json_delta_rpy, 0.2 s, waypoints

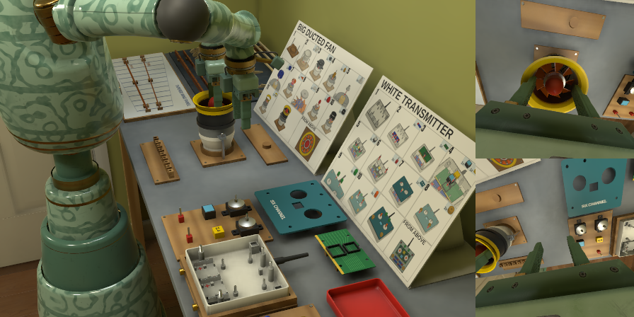R 388 -278 196, -1 0 -100, 2 -100 0, 48. L 381 -66 154, -1 0 -100, -9 -100 0, 70. Base. Camera 1 -1579 859, 24 84 -49, 96 -29 -3

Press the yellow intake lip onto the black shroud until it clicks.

{"right": {"position": {"x": 0.9, "y": -0.2, "z": 0.3}}, "left": {"position": {"x": 0.3, "y": -0.2, "z": -0.7}, "rotation": {"roll": 0.0, "pitch": 0.0, "yaw": 0.1}, "grip": 0.73}, "base": {"forward": 0.1, "left": 0.0, "turn_left": 0.0}}
